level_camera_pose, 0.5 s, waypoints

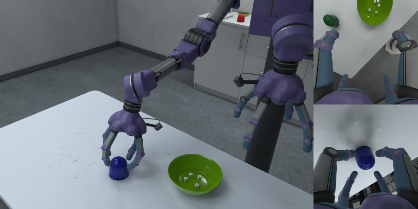R -123 678 803, -24 93 -30, -57 -38 -73, 87, tips 0 -53 179, 53 0 179, 0 54 179, -54 0 179. L 330 468 692, 0 100 0, -66 0 75, 195, tips 0 110 179, 110 0 179, 0 -110 179, -110 0 179. Camera 742, 1 49 87, 100 -1 0
R469670451476593470443462427087t500500500i500500500m500500500r500500500 L583617423500600500434500575195t500500500i500500500m500500500r500500500

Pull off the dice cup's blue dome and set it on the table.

R468675449476592470443462428087
